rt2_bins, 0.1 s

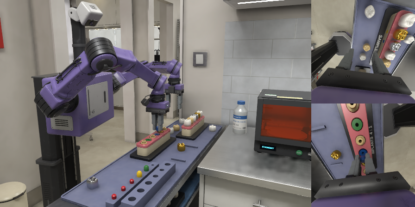R 409 22 96, 0 0 -100, -98 19 0, 17. L 428 290 138, 0 0 -100, 98 -18 0, 55. Base. Camera 716 -1052 445, -28 94 -21, 96 28 -1

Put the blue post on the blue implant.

0 127 125 126 128 128 128 255 128 128 128 128 128 128 106 128 128 128
